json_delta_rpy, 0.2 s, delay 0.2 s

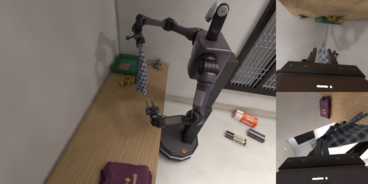R 519 9 597, -32 81 -49, 2 -51 -86, 3. L 401 131 175, 40 -92 6, 92 40 0, 36. Base. Camera 357 987 1145, 12 -70 -70, -98 -20 2

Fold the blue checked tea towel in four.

{"left": {"position": {"x": 2.2, "y": -3.8, "z": 1.2}}}
